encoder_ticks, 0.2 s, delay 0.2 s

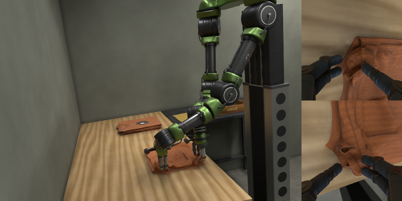R joints -47 8 79 12 -72 141, 371 81 58, -4 -36 -93, -9 -93 36, 33, tips 0 -26 146, 12 24 147, -12 24 147. L joints 0 27 43 61 -85 70, 578 73 58, -4 -35 -93, -10 -93 36, 33, tips 0 25 145, 12 -24 146, -12 -25 146. Torso joints 772. Base. Camera 934 1261 646, -27 -94 -20, -95 30 -12
1508,2137,2949,2180,1228,3652,33,0,-26,146,12,24,147,-12,24,147,2043,2351,2541,2739,1083,2841,33,0,25,145,12,-24,146,-12,-25,146,772,0,0,2048

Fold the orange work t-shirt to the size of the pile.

1544,2081,3081,2262,1229,3612,33,0,-26,146,12,24,147,-12,24,147,2006,2294,2745,2629,1057,2993,32,0,25,145,12,-24,146,-12,-24,146,772,0,0,2048
